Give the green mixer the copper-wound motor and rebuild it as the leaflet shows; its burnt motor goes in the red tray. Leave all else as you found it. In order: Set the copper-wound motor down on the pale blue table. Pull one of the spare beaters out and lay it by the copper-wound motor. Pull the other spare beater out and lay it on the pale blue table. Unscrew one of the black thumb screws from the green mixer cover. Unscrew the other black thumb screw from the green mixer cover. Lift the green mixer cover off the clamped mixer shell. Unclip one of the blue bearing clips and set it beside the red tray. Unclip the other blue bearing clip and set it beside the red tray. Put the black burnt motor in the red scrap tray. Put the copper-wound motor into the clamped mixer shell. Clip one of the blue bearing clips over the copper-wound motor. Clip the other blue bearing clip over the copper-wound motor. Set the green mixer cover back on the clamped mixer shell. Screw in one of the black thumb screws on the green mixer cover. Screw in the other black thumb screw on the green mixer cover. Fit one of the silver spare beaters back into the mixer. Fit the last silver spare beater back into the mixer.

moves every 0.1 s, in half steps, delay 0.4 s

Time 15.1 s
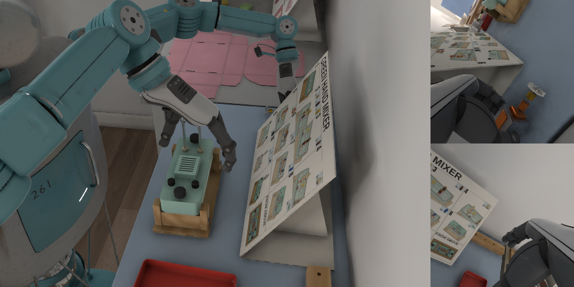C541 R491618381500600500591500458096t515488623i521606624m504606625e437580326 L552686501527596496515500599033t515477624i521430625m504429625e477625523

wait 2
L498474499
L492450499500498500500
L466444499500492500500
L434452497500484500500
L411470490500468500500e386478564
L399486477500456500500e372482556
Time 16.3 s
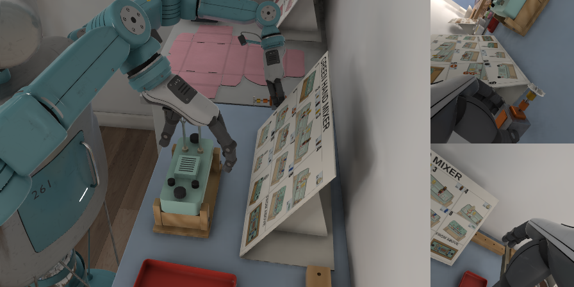C541 R491618382500600500591500458096t515488623i521606624m504606625e437580326 L540675501528596500501499600030t515475624i521431625m504430625e461620533

L474498485497482501500
hold
hold
hold
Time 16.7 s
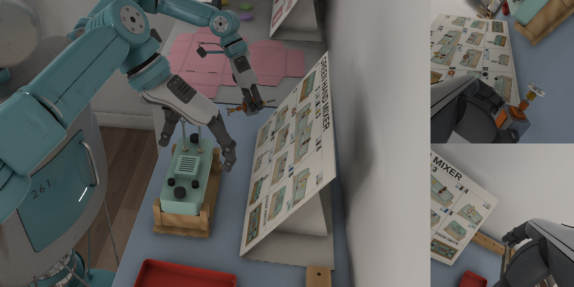C541 R491618381500600500591500458096t515488623i521606624m504606625e437579326 L521675494526596510466499594030t515475624i521431625m504430625e439615539

R501500498 L502498496
R500500494 L503498493500502500500 B499500502
R502500490500502500500 L506498490 B498501503
R501500487 L510498485500502500500 B496502505
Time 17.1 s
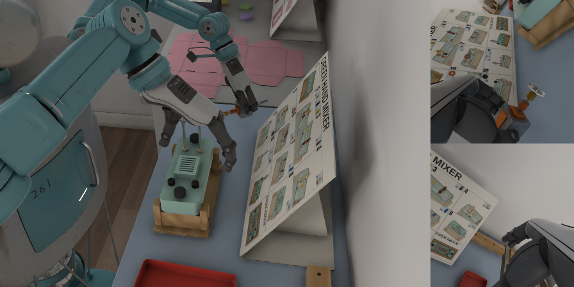C541 R491618382500600500591500458096t515488623i521606624m504606625e437579326 L518675492525596511458500591030t515475624i521431625m504430625e435613539

R502500484500504500500 L515498480500504500500 B495502507
R505500478500504500500 L517498474 B494502508
R505500472500504500500 L521498470500504500500 B493502510
R506500470500504500500 L525498465500504500500 B492502511
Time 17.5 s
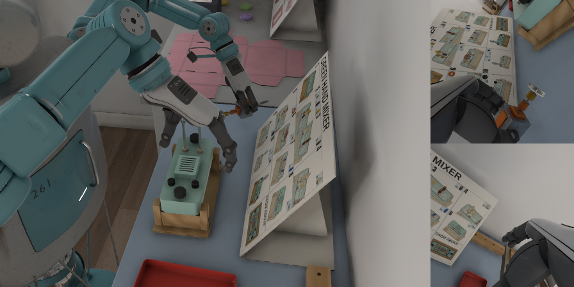C541 R491618381500600500591500458096t515488623i521606624m504606625e437580326 L518675491525596511458500591030t515475624i521431625m504430625e436614540

R506498468500506500500 L527498461501506498500 B491503513
R507500462500506500500 L529498456499506497500 B490504514
R508500458500506500500 L531498454498506499500 B489504515
R509500456500506500500 L535496450500508500500 B489504516
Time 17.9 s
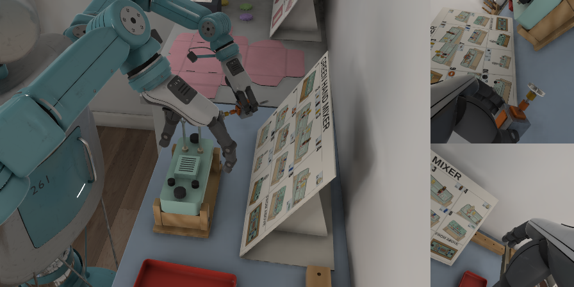C541 R491618381500600500591500458096t515488623i521606624m504606625e436580326 L518675491525596511458500591030t515475624i521431625m504430625e437614542

R508500454500508500500 L537496446500508500500 B488504518
R509500450500508500500 L540498443500508500500 B487504519
R508500447498508499500 L541498441500508500500 B486505520
R509500445498510499500 L543498437500508500500 B486505520
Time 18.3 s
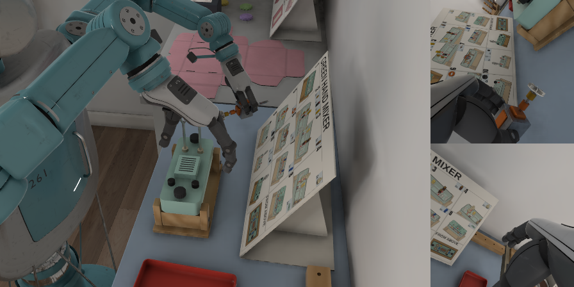C541 R491618381500600500591500458096t515488623i521606624m504606625e435581327 L518675492525596511458501591030t515475624i521431625m504430625e438616546

R511500446500510500500 L545498436501508498500 B485505521
R512500444500508500500 L545498432501510498500 B485505521
R511500442500508500500 L545496432500510500500 B485505521
R511500440500510500500 L547496433498508499500 B484505522
